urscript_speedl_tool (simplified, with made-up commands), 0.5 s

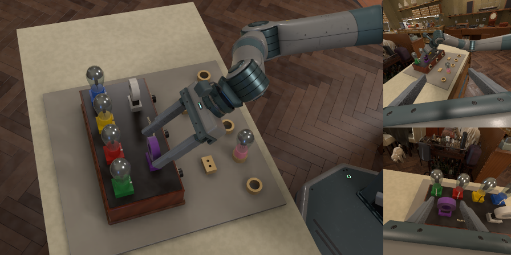R -24 794 495, -72 65 -25, -32 0 95, 78. L 436 646 364, -68 42 60, 66 0 75, 128. Camera 949, 6 82 57, 100 -8 0

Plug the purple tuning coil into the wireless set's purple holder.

right: speedl(in_tool([0.082, -0.001, -0.173, 0.00, 0.00, 0.00]), a=5)
right: rq_move(100)
left: speedl(in_tool([0.000, 0.000, 0.000, 0.00, 0.00, 0.00]), a=5)
left: rq_move(0)
